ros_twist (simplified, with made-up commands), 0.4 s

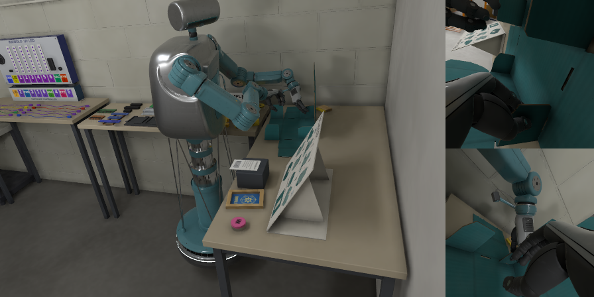R 403 176 115, 36 19 -91, 59 72 38, 30, tips 15 25 124, 21 69 126, 4 70 125. L 545 260 47, 56 -10 -82, 9 99 -6, 0, tips 15 -41 123, 21 -52 126, 4 -53 124. Base. Camera 462 -1526 811, -19 86 -47, 98 16 -12

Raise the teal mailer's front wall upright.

right_twist: {linear: {x: -0.069, y: -0.172, z: 0.040}, angular: {x: -0.46, y: -0.28, z: 0.03}}
right_gripper: {position: 0.030}
right_thumb: {thumb_x: 0.000, thumb_y: 0.000, thumb_z: 0.000}
right_index: {index_x: 0.000, index_y: 0.000, index_z: 0.000}
right_middle: {middle_x: 0.000, middle_y: 0.000, middle_z: 0.000}
left_twist: {linear: {x: 0.000, y: 0.000, z: 0.000}, angular: {x: 0.00, y: 0.00, z: 0.00}}
left_gripper: {position: 0.000}
left_thumb: {thumb_x: 0.000, thumb_y: 0.000, thumb_z: 0.000}
left_index: {index_x: 0.000, index_y: 0.000, index_z: 0.000}
left_middle: {middle_x: 0.000, middle_y: 0.000, middle_z: 0.000}
cmd_vel: {linear: {x: 0.000, y: 0.000}, angular: {z: 0.000}}
